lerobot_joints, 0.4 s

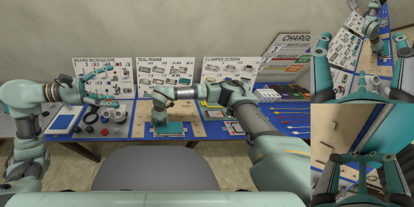R joints 79 17 -98 104 -133 98 54, 433 -20 40, 0 1 -100, -100 -8 0, 0, tips 0 -4 132, 6 4 132, -5 4 132. L joints 26 41 10 133 -106 91 -129, 406 169 331, 36 -90 -26, -92 -38 3, 142, tips 0 82 147, 71 -41 147, -71 -41 147. Torso joints 332. Base. Head 0 49. Camera 105 2 600, 66 0 -75, 0 -100 0
{"right_j1.pos": 79.5, "right_j2.pos": 17.2, "right_j3.pos": -97.6, "right_j4.pos": 103.8, "right_j5.pos": -132.5, "right_j6.pos": 98.3, "right_j7.pos": 53.6, "right_grip.pos": 0, "right_thumb_x.pos": 0.0, "right_thumb_y.pos": -4.4, "right_thumb_z.pos": 131.7, "right_index_x.pos": 5.6, "right_index_y.pos": 4.0, "right_index_z.pos": 131.5, "right_middle_x.pos": -5.4, "right_middle_y.pos": 4.1, "right_middle_z.pos": 131.7, "left_j1.pos": 25.8, "left_j2.pos": 41.1, "left_j3.pos": 10.2, "left_j4.pos": 133.4, "left_j5.pos": -105.9, "left_j6.pos": 90.9, "left_j7.pos": -128.8, "left_grip.pos": 100, "left_thumb_x.pos": 0.0, "left_thumb_y.pos": 82.0, "left_thumb_z.pos": 146.6, "left_index_x.pos": 71.1, "left_index_y.pos": -41.0, "left_index_z.pos": 146.5, "left_middle_x.pos": -71.1, "left_middle_y.pos": -41.1, "left_middle_z.pos": 146.5, "t1.pos": 331.9, "forward.pos": 0.0, "left.pos": 0.0, "turn_left.pos": 0.0, "pan.pos": -0.1, "tilt.pos": 48.7}

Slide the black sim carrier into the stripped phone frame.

{"right_j1.pos": 81.3, "right_j2.pos": 17.4, "right_j3.pos": -96.7, "right_j4.pos": 104.9, "right_j5.pos": -131.2, "right_j6.pos": 99.6, "right_j7.pos": 53.5, "right_grip.pos": 18, "right_thumb_x.pos": 0.0, "right_thumb_y.pos": 16.9, "right_thumb_z.pos": 111.9, "right_index_x.pos": -20.6, "right_index_y.pos": -12.0, "right_index_z.pos": 100.7, "right_middle_x.pos": 20.3, "right_middle_y.pos": -12.0, "right_middle_z.pos": 101.0, "left_j1.pos": 25.7, "left_j2.pos": 41.1, "left_j3.pos": 10.3, "left_j4.pos": 133.4, "left_j5.pos": -105.9, "left_j6.pos": 90.9, "left_j7.pos": -128.8, "left_grip.pos": 100, "left_thumb_x.pos": 0.0, "left_thumb_y.pos": 82.0, "left_thumb_z.pos": 146.6, "left_index_x.pos": 71.1, "left_index_y.pos": -41.1, "left_index_z.pos": 146.5, "left_middle_x.pos": -71.1, "left_middle_y.pos": -41.1, "left_middle_z.pos": 146.5, "t1.pos": 332.1, "forward.pos": 0.1, "left.pos": 0.0, "turn_left.pos": 0.0, "pan.pos": -0.2, "tilt.pos": 48.6}
